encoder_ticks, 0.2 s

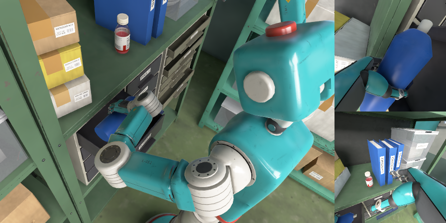R joints 101 60 -40 102 -101 95 -94, 352 -199 1455, 39 63 -67, 85 -52 0, 63, tips 10 -8 81, 14 69 82, 3 70 83, -8 70 80, -19 69 68. L joints 58 26 -78 96 18 -88 79, 392 75 1074, 6 14 -99, -97 -21 -9, 52, tips 9 2 82, 13 -60 83, 1 -61 83, -9 -60 81, -19 -62 71. Torso joints 577. Camera 2 373 1782, 35 -49 -80, -66 -73 16
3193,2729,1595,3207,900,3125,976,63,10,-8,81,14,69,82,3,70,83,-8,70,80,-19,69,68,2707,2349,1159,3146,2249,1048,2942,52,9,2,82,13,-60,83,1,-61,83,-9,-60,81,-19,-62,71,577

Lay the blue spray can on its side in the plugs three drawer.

3193,2729,1595,3207,901,3125,976,63,10,-8,81,14,69,82,3,70,83,-8,70,80,-19,69,68,2682,2337,1148,3108,2222,1079,2956,38,11,-52,65,13,-30,78,2,-48,81,-8,-51,80,-19,-59,72,577
